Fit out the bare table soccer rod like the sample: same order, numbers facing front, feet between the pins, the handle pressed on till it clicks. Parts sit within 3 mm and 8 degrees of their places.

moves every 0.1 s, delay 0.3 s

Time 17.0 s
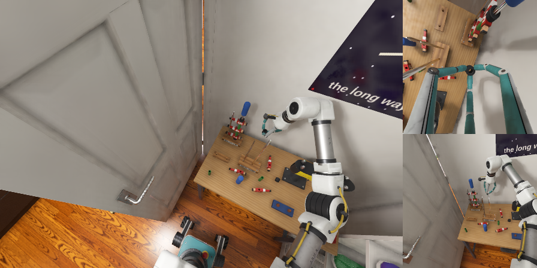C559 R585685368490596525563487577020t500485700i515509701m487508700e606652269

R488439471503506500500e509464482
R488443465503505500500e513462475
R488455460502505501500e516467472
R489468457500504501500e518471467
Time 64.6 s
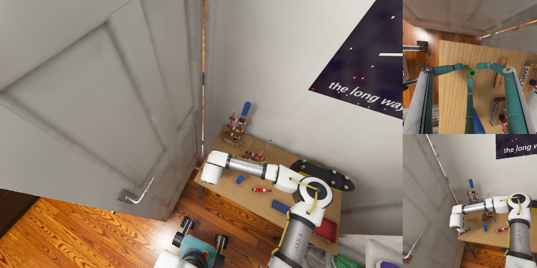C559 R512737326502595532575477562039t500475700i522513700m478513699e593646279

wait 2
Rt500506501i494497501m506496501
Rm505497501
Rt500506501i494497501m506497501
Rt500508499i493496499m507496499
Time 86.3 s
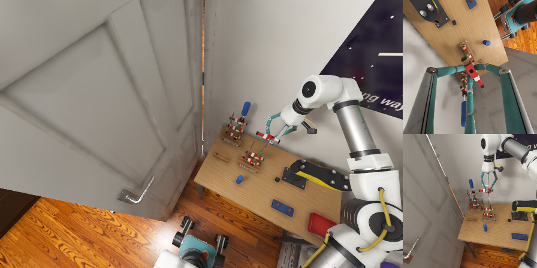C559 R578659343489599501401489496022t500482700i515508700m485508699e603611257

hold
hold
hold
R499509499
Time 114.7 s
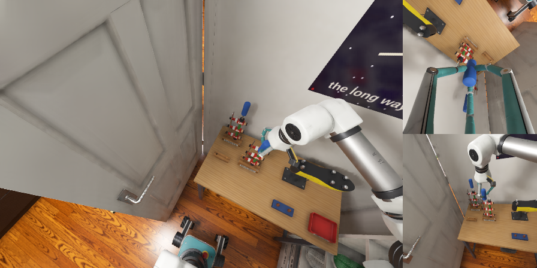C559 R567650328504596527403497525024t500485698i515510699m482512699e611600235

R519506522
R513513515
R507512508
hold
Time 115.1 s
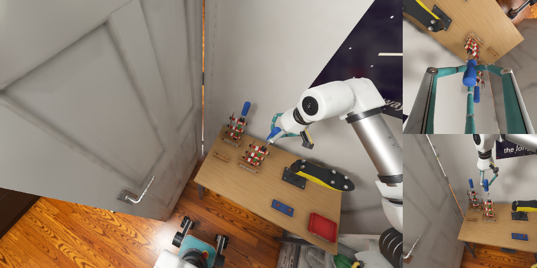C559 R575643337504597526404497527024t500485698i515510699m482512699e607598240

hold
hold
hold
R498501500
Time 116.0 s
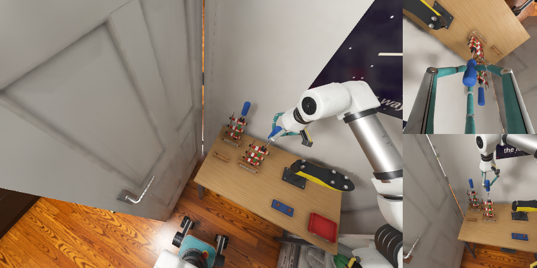C559 R578648340504597526404497528024t500485698i515510699m482512699e607601242

R499506500
R499506499
R498505499
R498505499
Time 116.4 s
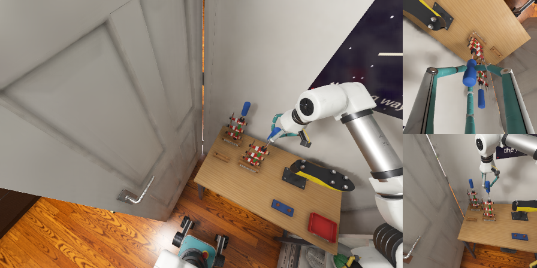C559 R578650341505597525404497528024t500485698i515510699m482512699e607601242

R498504499
Rt499529489m540474478
hold
hold
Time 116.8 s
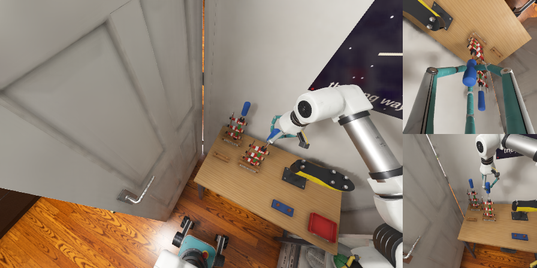C559 R578652340505597525404497528024t500485698i516510699m482512699e608602242

R498503499
R498508499
R499512499
R499513500
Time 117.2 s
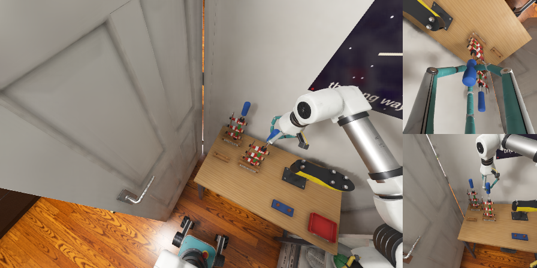C559 R578653340505597525404497528024t500485699i516510699m482511699e608602242

R498513500
R498512499
R498510499
R499509499
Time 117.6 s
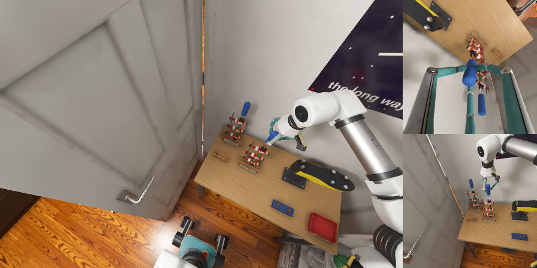C559 R578657340505597525404497528024t500485699i516510699m482511699e609604242

R499508499
R499507499
R499509500
R499511500
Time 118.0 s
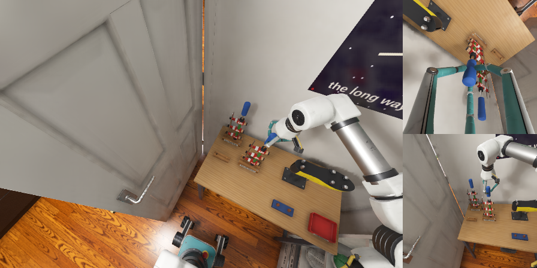C559 R578660340505597525404497528024t500485699i516510698m482511699e611605242

R499512500
R499512500
R500512500t500532486i463478481m540476480
hold
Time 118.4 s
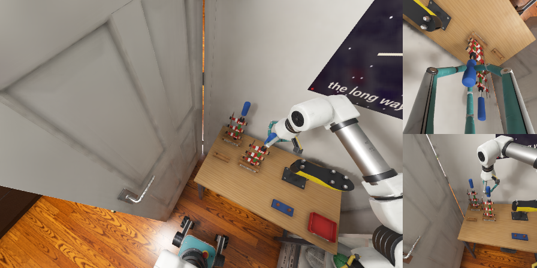C559 R578661341505596526404497528024t500485699i515509698m482511699e611606243

hold
R499512500
hold
hold
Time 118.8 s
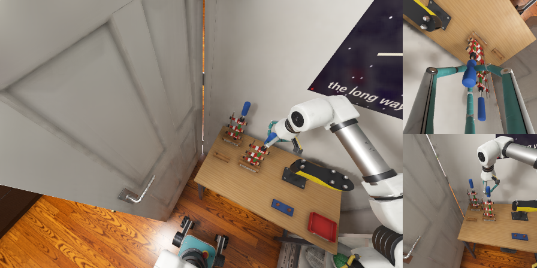C559 R579661342505596526404497528023t500485698i515510698m481512699e612606243

R499507500
R499503500
R499500500
R499497500e498497500
R499495500
R498494499
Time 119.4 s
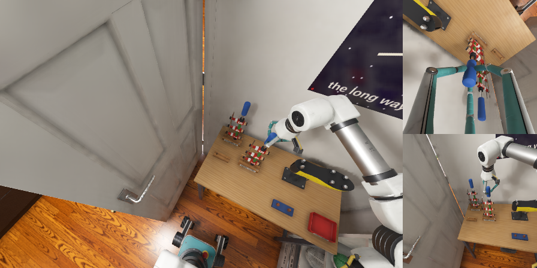C559 R578661341504597526404497528024t500485698i515510698m481512699e612606243

hold
hold
R498496499t500524491i470482486m530481487
Rt500508498i489494497m511493497
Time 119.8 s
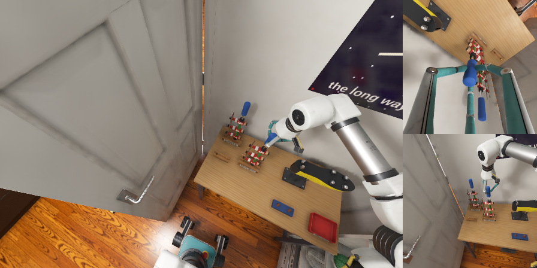C559 R578660340504597524404497528024t500485698i516510698m482512699e610605242

R498497499t500499500i501500500m499500500
Ri501501500m499501500
R499499499t500499499i501501499m499501499
R499499499t500499499i501501499m499501499
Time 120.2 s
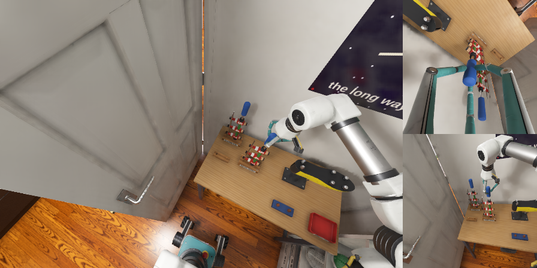C559 R578660340504597525404497528026t500484699i516510699m481512699e610605242

R498491499t500493500i504502500m496502500
R496479498t500486501i510505500m489505500
R492463495t500482502i514507501m486507501
R486455491t500484501i513507500m488506500
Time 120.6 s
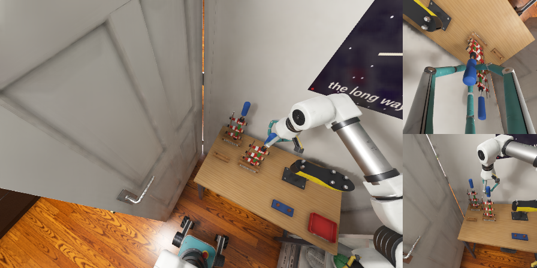C559 R578660340505597525404497528031t500482698i519512699m479514699e610605242

R474460481m494503500
R462471471i504502500
R456483466
R455491466e496487487
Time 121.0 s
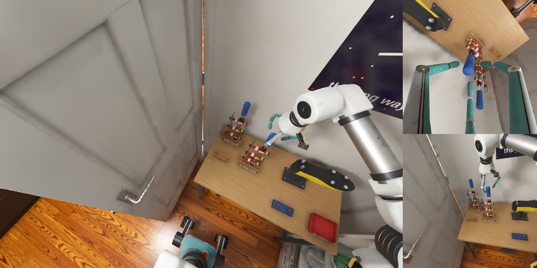C559 R575649338504597525404497528066t500461699i533519699m465521699e608601241

R461495470
R466498474
R473498479
R480498484
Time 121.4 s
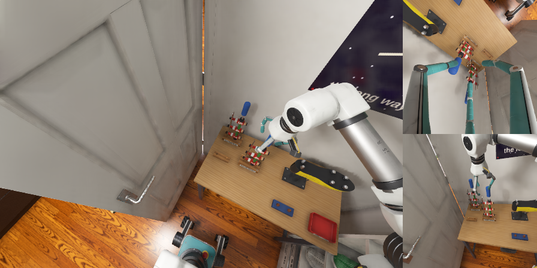C559 R562643328505597525404498528070t500459699i536521699m464521699e606596238

R487498490
hold
hold
hold
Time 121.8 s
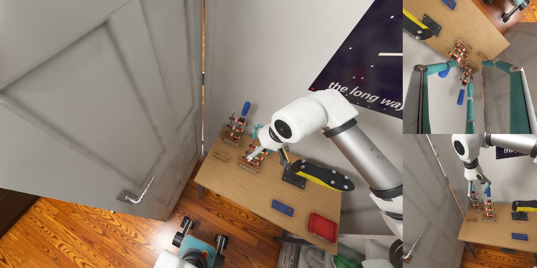C559 R554642321505597525404498528070t500459699i536521699m464521699e605593235

hold
hold
hold
hold
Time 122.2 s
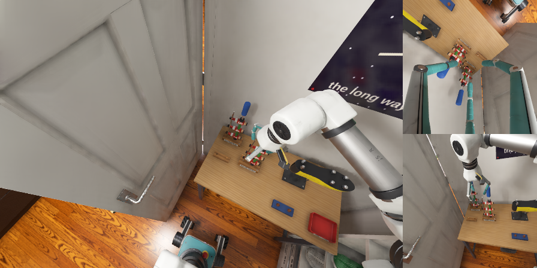C559 R554642321505597525404497528070t500459699i536521699m464521699e604593235

hold
hold
hold
hold
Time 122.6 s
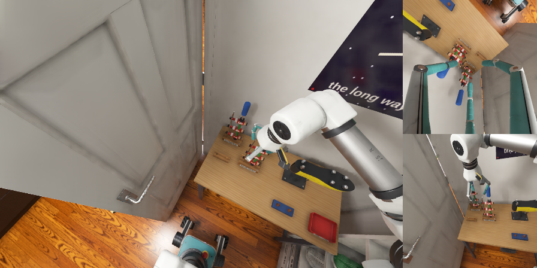C559 R554642321505597525404497528070t500459699i536521699m464521699e604593235

done
